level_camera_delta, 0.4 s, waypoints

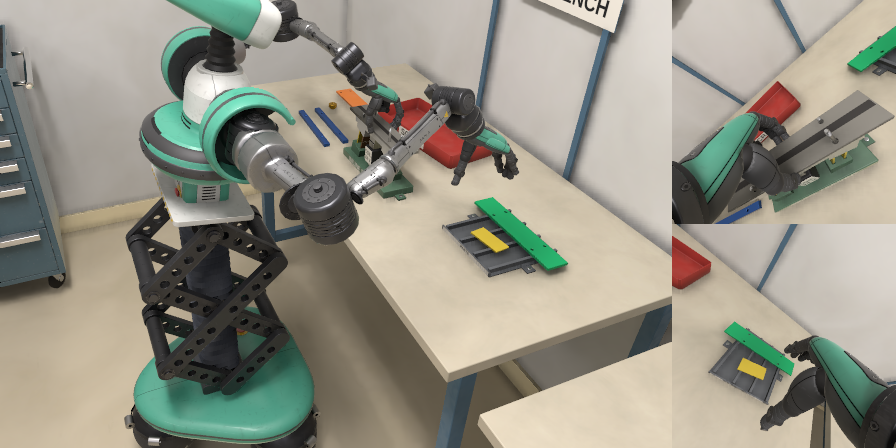R 322 680 1138, 1 100 0, 92 -1 40, 96, tips 15 -12 123, 21 106 124, 4 106 125, -13 107 122, -28 104 102. L 144 751 1494, 0 100 1, -92 0 -40, 51, tips 15 -11 124, 24 -77 125, 7 -77 125, -10 -40 61, -21 -40 55. Base. Camera 1750, 1 58 81, 100 -2 0

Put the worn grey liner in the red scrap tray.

R500500500 L500490500499500499486t501480498i499511498m500511498r500499497l500500498 B500500500
